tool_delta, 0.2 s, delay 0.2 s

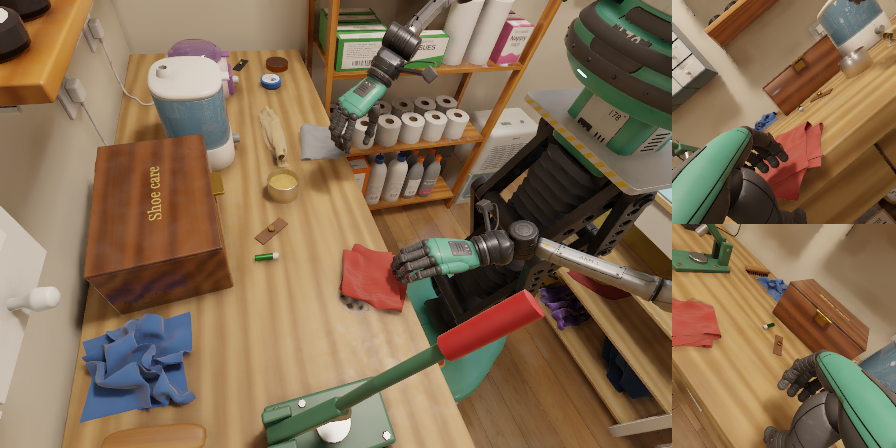R 93 476 621, 2 99 -11, -79 -5 -61, 44, tips 15 17 124, 21 76 125, 4 76 125, -13 76 122, -27 79 109. L 213 600 371, -50 86 -6, 86 50 9, 57, tips 15 -11 124, 21 -83 125, 4 -83 125, -13 -84 121, -28 -86 109. Base. Camera 614, 7 78 63, 100 -10 0

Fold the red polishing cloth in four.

R500500500500500500501t500500500i500500500m500500500r500500500l500500500 L498482520510500500487t500488499i500506500m500504500r500506500l500505500 B500500500
